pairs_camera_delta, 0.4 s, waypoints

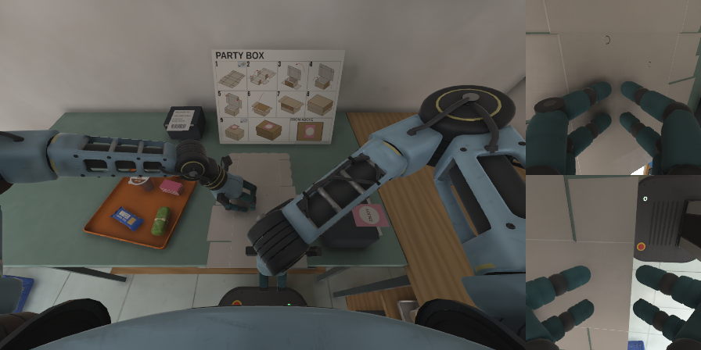R 20 201 461, 0 48 87, 0 87 -48, 36, tips 19 -26 110, 19 26 110, -19 26 111, -19 -26 110. L -45 82 557, 47 51 72, 88 -27 -39, 8, tips 19 15 131, 19 -10 129, -19 -10 129, -19 15 131. Base. Head 0 54. Camera 517, 0 -58 -81

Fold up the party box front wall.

R: position x=+3 y=+18 z=+25 rotation rx=+0.4 ry=+0.5 rz=-0.3 thumb thumb_x=+0 thumb_y=+0 thumb_z=+0 index index_x=+0 index_y=+1 index_z=+0 middle middle_x=+0 middle_y=+0 middle_z=+0 ring ring_x=+0 ring_y=-1 ring_z=+0 | L: position x=+2 y=+3 z=+4 rotation rx=-0.2 ry=+0.0 rz=+0.0 grip=+12 thumb thumb_x=+0 thumb_y=+0 thumb_z=+0 index index_x=+0 index_y=-13 index_z=+4 middle middle_x=+0 middle_y=-13 middle_z=+4 ring ring_x=+0 ring_y=+0 ring_z=-1 | base forward=+0 left=+0 turn_left=+0.0 | head pan=+0.1 tilt=-0.1
